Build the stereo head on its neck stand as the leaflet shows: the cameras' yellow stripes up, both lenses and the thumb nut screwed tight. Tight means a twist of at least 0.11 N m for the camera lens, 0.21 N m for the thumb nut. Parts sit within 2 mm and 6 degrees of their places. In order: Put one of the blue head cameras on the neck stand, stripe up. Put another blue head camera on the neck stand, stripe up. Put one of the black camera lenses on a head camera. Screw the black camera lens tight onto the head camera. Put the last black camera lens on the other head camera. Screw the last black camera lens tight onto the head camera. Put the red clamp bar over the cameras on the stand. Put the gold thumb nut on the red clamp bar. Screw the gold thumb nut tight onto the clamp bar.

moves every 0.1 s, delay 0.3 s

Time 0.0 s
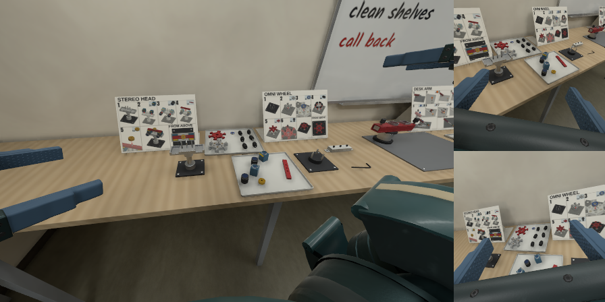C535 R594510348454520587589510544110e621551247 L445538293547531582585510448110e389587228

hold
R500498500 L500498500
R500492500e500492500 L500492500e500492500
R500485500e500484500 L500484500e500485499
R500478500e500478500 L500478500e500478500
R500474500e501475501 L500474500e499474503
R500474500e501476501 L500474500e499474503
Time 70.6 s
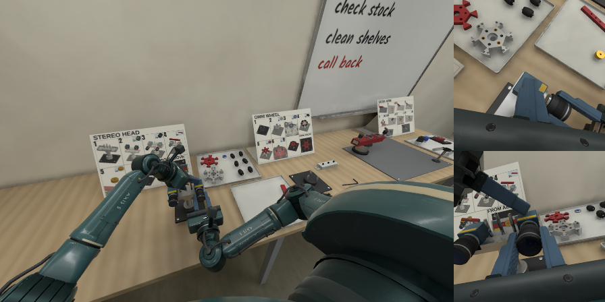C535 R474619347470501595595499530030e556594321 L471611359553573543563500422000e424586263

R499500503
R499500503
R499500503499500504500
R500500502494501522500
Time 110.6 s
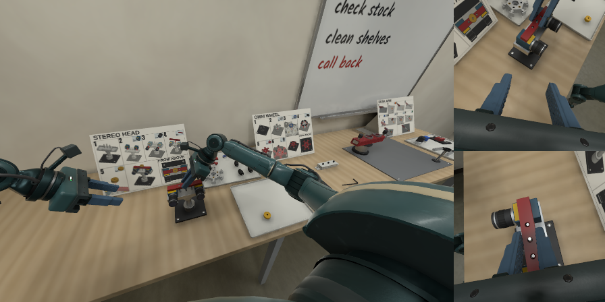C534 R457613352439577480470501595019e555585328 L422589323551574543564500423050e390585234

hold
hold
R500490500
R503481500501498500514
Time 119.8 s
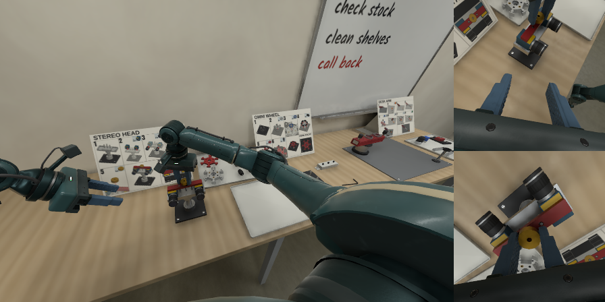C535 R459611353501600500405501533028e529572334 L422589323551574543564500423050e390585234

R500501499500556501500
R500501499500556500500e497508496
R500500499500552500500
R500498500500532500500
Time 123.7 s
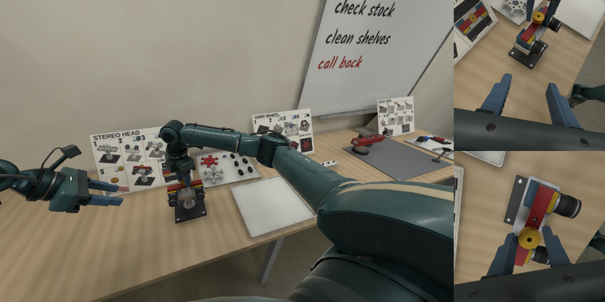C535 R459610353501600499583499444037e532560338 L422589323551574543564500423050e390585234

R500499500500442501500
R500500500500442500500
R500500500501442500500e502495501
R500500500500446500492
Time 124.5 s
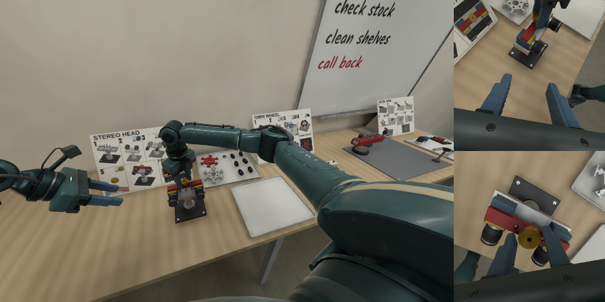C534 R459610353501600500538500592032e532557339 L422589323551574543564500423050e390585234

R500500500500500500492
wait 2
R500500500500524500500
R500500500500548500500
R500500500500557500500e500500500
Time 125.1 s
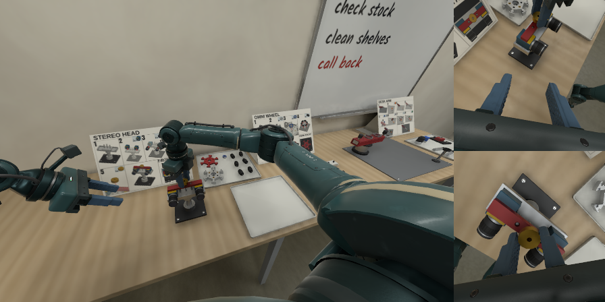C535 R459610353501600500534500594029e532557339 L422589323551574543564500423050e390585234

R500500500500557500500
R500500500500557500500
R500500500500557500500
R500500500500557501500
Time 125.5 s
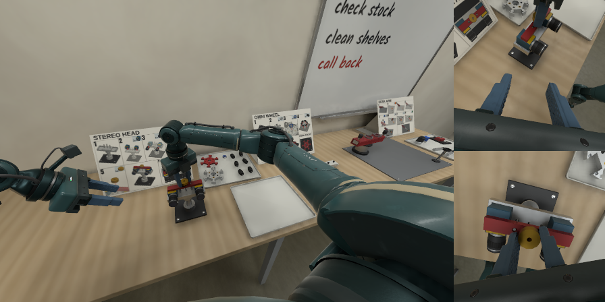C535 R459610353501600500585499553029e532557339 L422589323551574543564500423050e390585234

R500500500500557501500
R500500500500557500500e500503499
R500500500500557500500
R500500500500557500500
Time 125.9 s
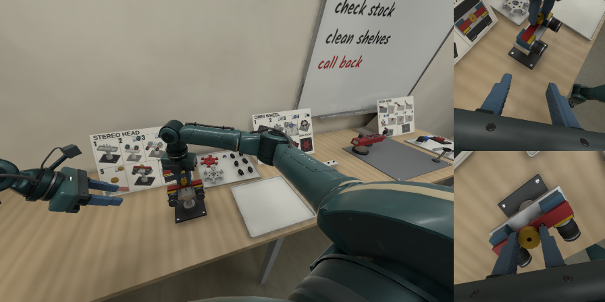C535 R459610353501600500598499482029e532559338 L422589323551574543564500423050e390585234

R500500500500557500500
R500500500500557500500e500504499
R500500500500558500500
R500500500500558500500
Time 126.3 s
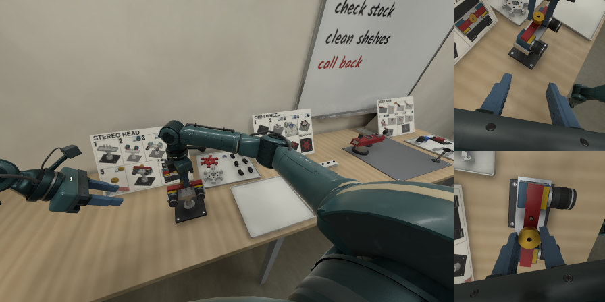C535 R459611353501600500543499409029e531562337 L422589323551574543564500423050e390585233

R500500500500557500500
R500500500500557500500e499503499
R500500500500557501500
R500500500500557500500
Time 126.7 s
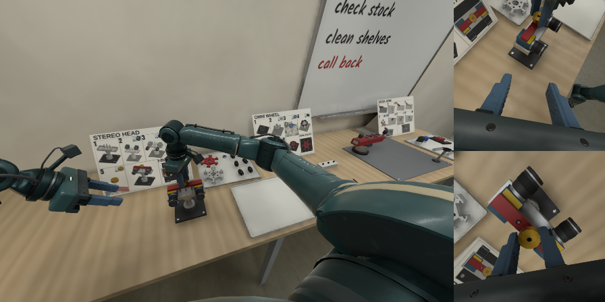C535 R459610353501600500460500409029e531565337 L422589323551574543564500423050e390585234

R500500500500557500500
R500500500500557500500
R500500500500557500500
R500500500500557500500e499507497
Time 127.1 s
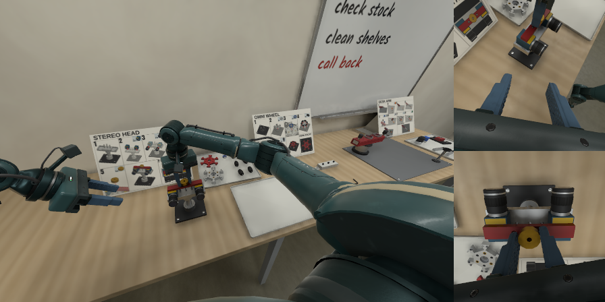C535 R459610353501600500405501469029e530567336 L422589323551574543564500423050e390585234

R500500500500558500500
R500500500500558500500
R500500500500557500500e498507497
R500500500500557500500
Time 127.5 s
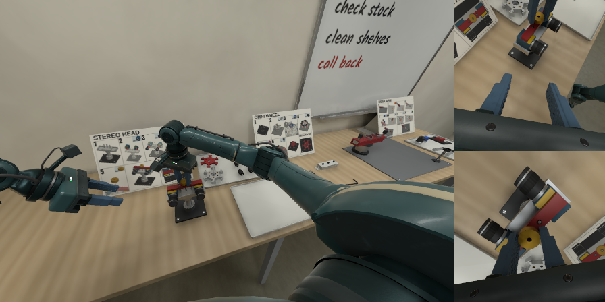C535 R459610353501600500414501551029e529570335 L422589323551574543564500423050e390585234

R500500500500553500515
R500500500500534500508
hold
hold
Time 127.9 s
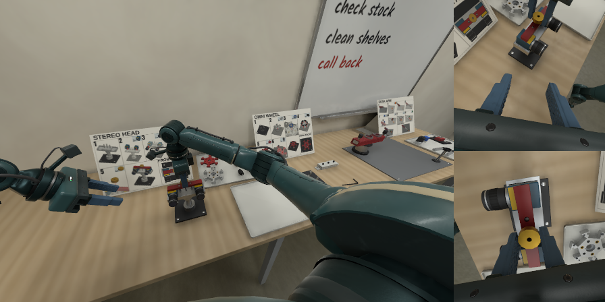C535 R459610353501600499481501598029e528574333 L422589323551574543564500423050e390585234

hold
hold
R500500500500477500500
R500500500500453500500
R500500500500444500500e505489505
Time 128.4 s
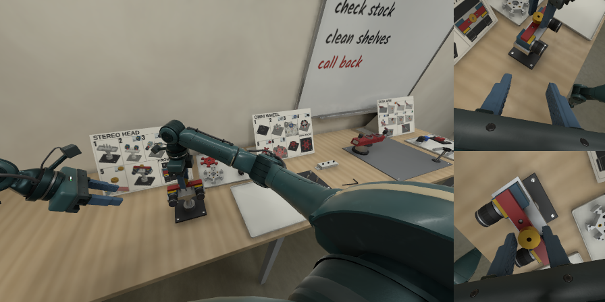C535 R459610353501600500501500600037e528574333 L422589323551574543564500423050e390585234

R500500500500443500500
R500500500500443500500
R500500500500443500500
R500500500500443500500
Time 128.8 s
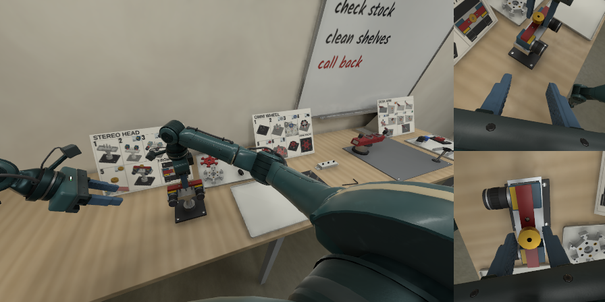C535 R459611353501600500441501580037e529571334 L422589323551574543564500423050e390585234

R500500500500443500500
R500500500500443500500e503490504
R500500500500443500500
R500499500500443500500
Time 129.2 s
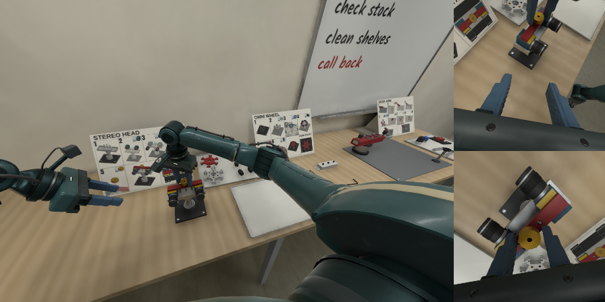C535 R459611353501600500400501508037e530568335 L422589323551574543564500423050e390585234

R500500500500443500500
R500500500500443500500
R500500500500443499500
R500500500500443500500
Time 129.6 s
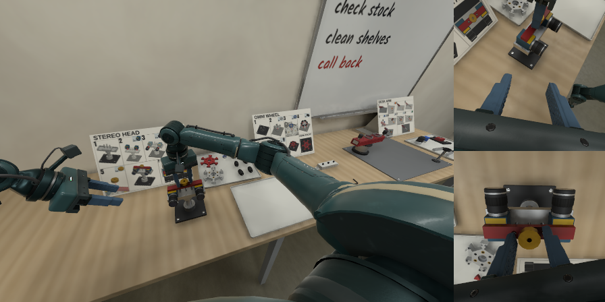C535 R459611353501600500421501439037e531565337 L422589323551574543564500423050e390585234

R500500500500443500500e501490503
R500500500500443500500
R500499500500443500500
R500500500500443500500
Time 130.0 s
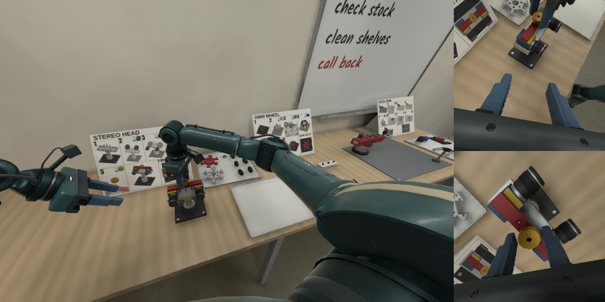C535 R459611353501600500504500400037e532562338 L422589323551574543564500423050e390585234

R500500500500443500500
R500500500500443500500
R500500500500443500500
R500500500501443500500
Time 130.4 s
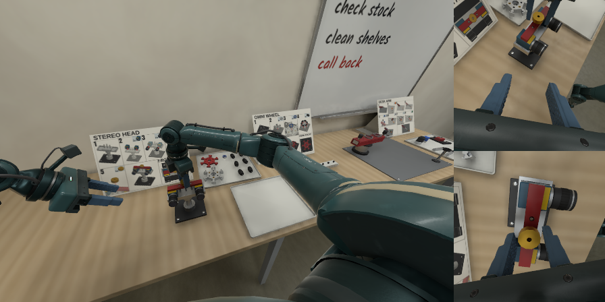C535 R459611353501600500578499437037e532560338 L422589323551574543564500423050e390585234

R500500500501443500500e500492502
R500500500500443500500
R500500500500444500500
R500500501500443500500
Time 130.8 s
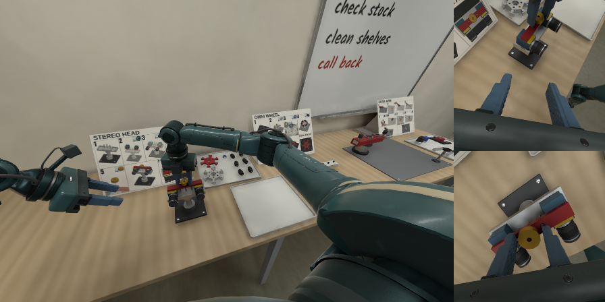C535 R459611353501600500600499506037e532559338 L422589323551574543564500423050e390585234

R500500500500447500492
R500500500500467500500
R500500500500488500492
R500500500500498500492
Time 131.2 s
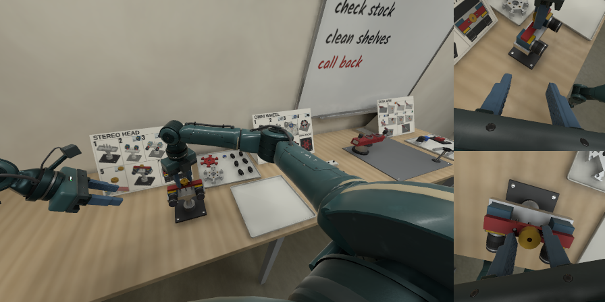C535 R459611353501600500553499585037e532557339 L422589323551574543564500423050e390585234

hold
R500500500500500500492
hold
hold
